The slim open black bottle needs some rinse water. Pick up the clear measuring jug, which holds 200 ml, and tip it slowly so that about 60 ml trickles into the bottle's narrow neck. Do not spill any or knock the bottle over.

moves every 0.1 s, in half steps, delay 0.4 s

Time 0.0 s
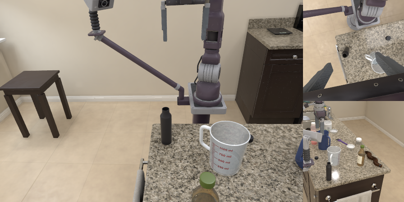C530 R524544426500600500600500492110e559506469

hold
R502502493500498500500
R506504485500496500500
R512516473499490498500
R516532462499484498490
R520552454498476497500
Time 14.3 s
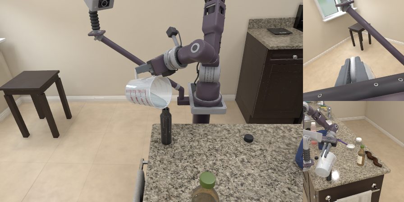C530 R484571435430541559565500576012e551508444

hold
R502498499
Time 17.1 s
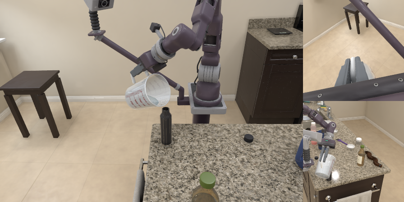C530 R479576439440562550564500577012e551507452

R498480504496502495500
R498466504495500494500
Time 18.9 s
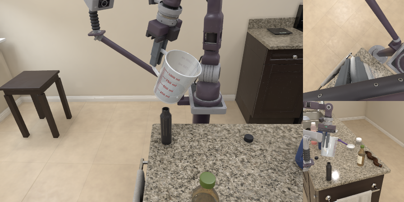C530 R500564425476595520565500576012e555506461

R572578449479500473500
R572584449481500476500
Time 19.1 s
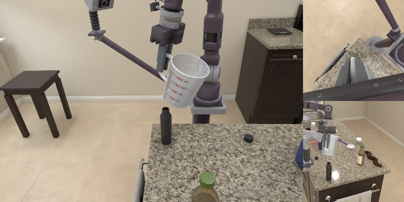C530 R506568421485598512565500576012e555506461

R570586450485500481500
R567588455
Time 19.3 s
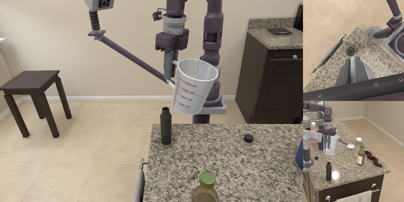C530 R512574417494600505565501576012e555506462

R560588460
R549588469499500496500
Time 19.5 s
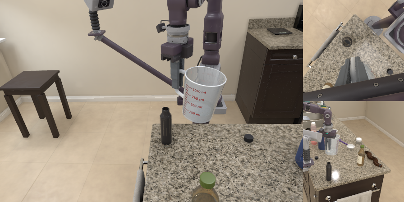C530 R519581412502600498565501576012e555506462

R537588476
R526584482
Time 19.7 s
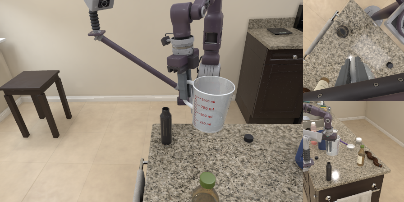C530 R525590407508599492565501576012e555506460

R520574487
R515562493
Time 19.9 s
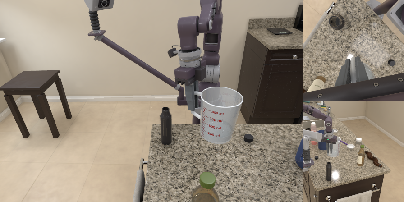C530 R531598403509599491565501576012e554506457

R512550496
R506538498
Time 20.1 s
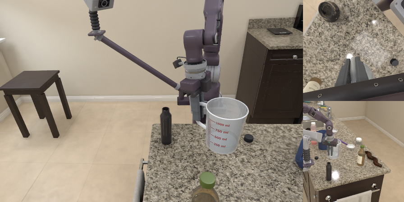C530 R535607400510599491565500576012e553507452

R503530500
R502524499
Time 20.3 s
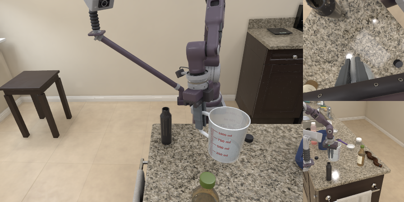C530 R536614399510599491565500576012e552508446

R503520500
R502516499
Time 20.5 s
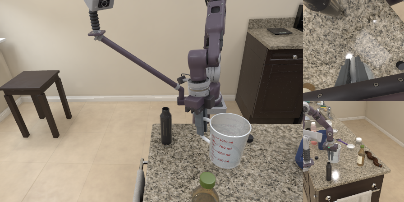C530 R538619398510599491565500576012e551509442

R500512500
hold
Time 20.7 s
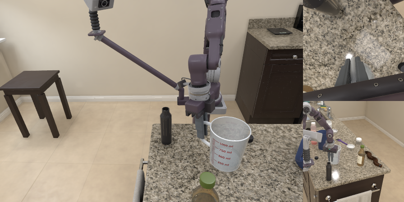C530 R538623398510599491565500576012e551510439

hold
hold
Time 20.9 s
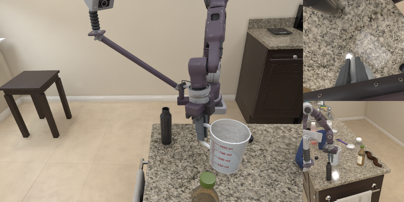C530 R538625398510599491565500576012e550510437

R500502500500500500532
hold
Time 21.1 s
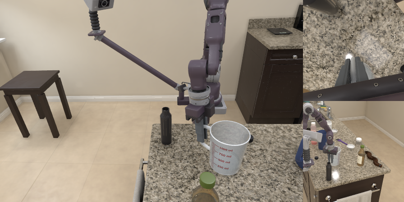C530 R538626398510599491565500576012e550511436

hold
hold
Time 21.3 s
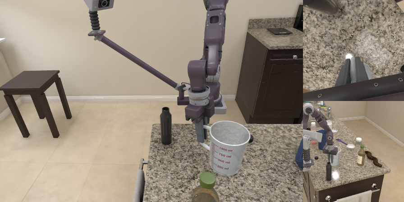C530 R538626398511599491565500576012e550511436

hold
hold
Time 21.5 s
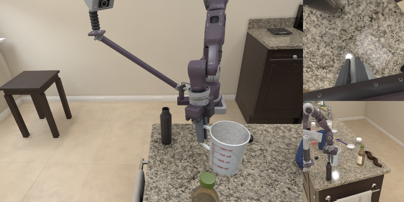C530 R538626398511599491565500576012e550511436

R500498500
R498490501
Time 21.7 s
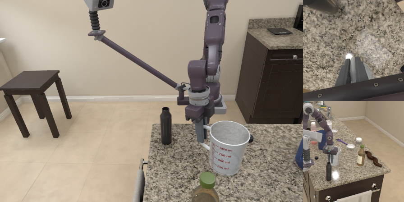C530 R538626398511599491565500576020e550511436

R498478501
R495460504
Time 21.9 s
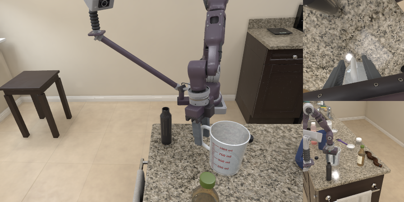C530 R538627398511599491565500576044e550511436

R494442505500500500540
R493424508
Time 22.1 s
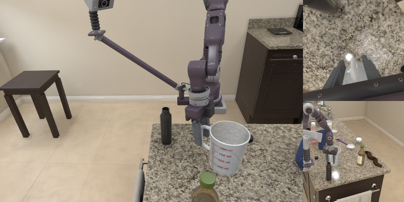C530 R538626398511599491565500576044e550511436

R492412506500500500540
R492416506500500500540
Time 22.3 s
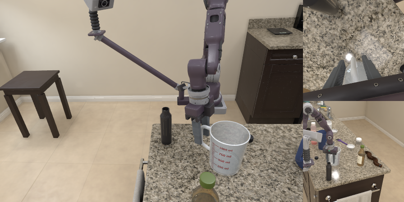C530 R538624398511599491565500576044e551510439

R494426505500500500540
R497446502500500500528
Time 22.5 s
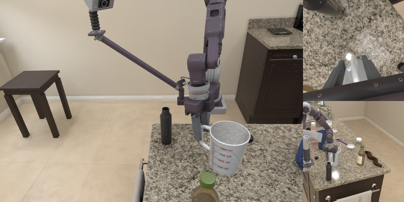C530 R537620399511599491565500576044e551509442

R498464501
R500482500
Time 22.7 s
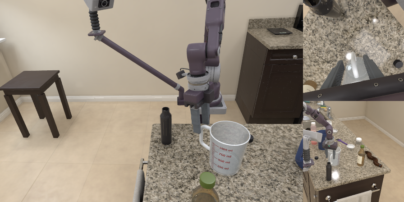C530 R537611399511599491565500576061e553507449

hold
hold
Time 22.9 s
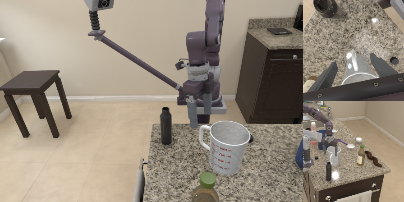C530 R536604400510599490565501576084e554507454

hold
hold
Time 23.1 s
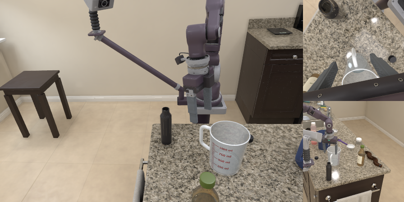C530 R536599400510599490565501576103e555506456

hold
hold
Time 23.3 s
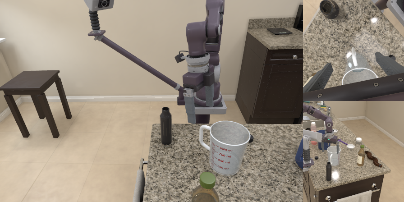C530 R536599400510599490565501576110e555506456

hold
hold
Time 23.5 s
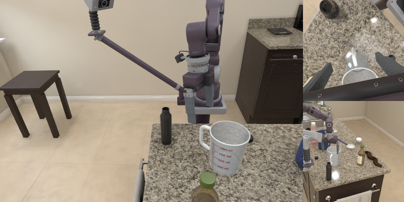C530 R536599400510599490565500576110e555506456

hold
hold
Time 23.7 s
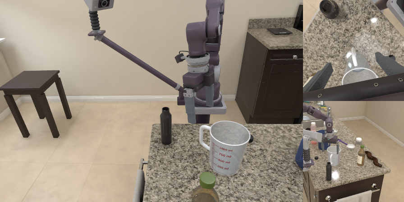C530 R536599400510599490565500576110e555506456

hold
hold
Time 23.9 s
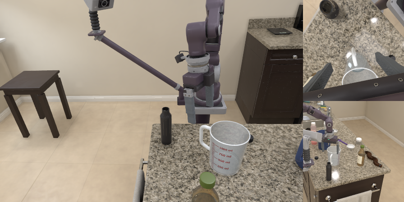C530 R536599400510599491565500576110e555506456

hold
hold
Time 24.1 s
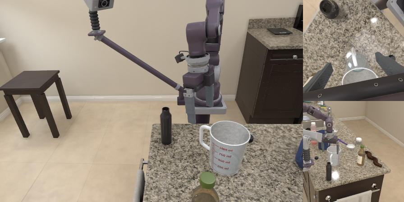C530 R536599400510599491565500576110e555506456

hold
hold
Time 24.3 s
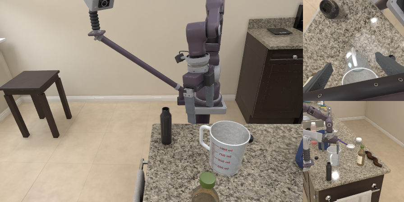C530 R536599400510599490565500576110e555506456

hold
hold
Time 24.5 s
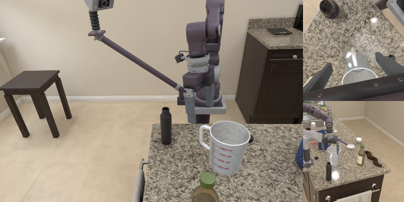C530 R536599400510599491565500576110e555506456

hold
hold
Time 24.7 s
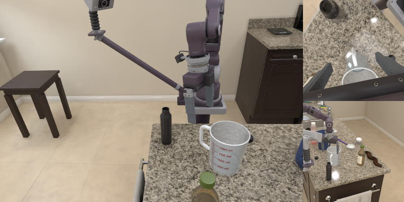C530 R536599400510599490565500576110e555506456

done
